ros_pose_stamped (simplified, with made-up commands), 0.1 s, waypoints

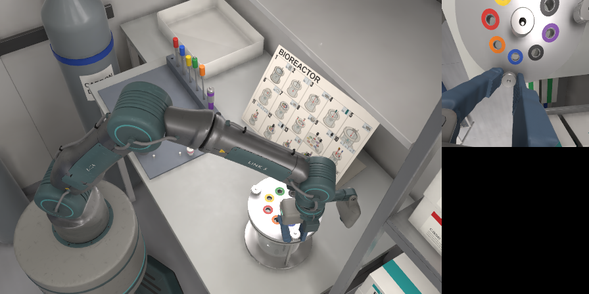R 274 -553 205, 0 0 -100, 66 -75 0, 24. Base. Camera -247 -668 1223, 50 34 -80, 56 -83 0
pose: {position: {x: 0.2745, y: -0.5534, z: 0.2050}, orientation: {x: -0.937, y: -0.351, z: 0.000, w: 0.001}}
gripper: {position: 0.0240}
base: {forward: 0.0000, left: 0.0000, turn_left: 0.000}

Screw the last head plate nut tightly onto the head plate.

pose: {position: {x: 0.2796, y: -0.5489, z: 0.2067}, orientation: {x: -0.868, y: -0.497, z: 0.000, w: 0.001}}
gripper: {position: 0.0311}
base: {forward: 0.0000, left: 0.0002, turn_left: 0.000}
